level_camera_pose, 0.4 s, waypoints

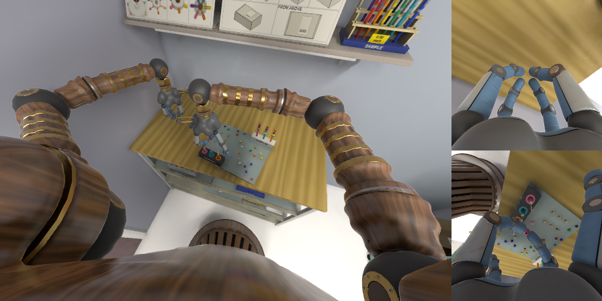R -84 611 448, 1 100 -1, 66 0 75, 9, tips 0 -14 163, 132 0 168, 0 14 163, -134 0 168. L -302 658 679, 0 100 0, 87 0 -49, 19, tips 0 20 179, 20 0 179, 0 -19 179, -19 0 179. Base. Camera 1619, 0 84 54, 100 0 0
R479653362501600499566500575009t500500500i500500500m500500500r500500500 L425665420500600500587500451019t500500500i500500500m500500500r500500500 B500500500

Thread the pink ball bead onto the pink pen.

R470653364500600501568499573000t500502499m500497498r496500497 L425664420500600500587500451019
